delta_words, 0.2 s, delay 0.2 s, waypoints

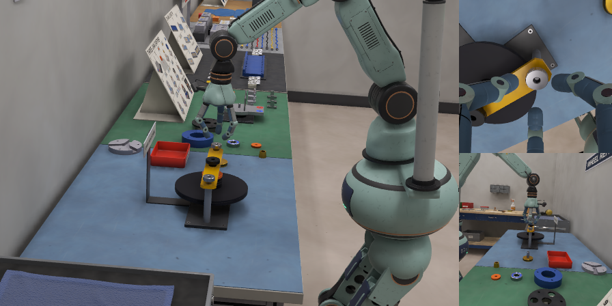R 2 617 1773, -1 100 0, 92 1 38, 41, tips 0 -29 146, 24 14 146, -24 14 146. Base. Camera 1648, 2 36 93, 100 -6 0

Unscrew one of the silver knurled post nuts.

R right 2 down 33 away 1 tipaway 0 close 8t500505500i496498501m504498501 B500500500
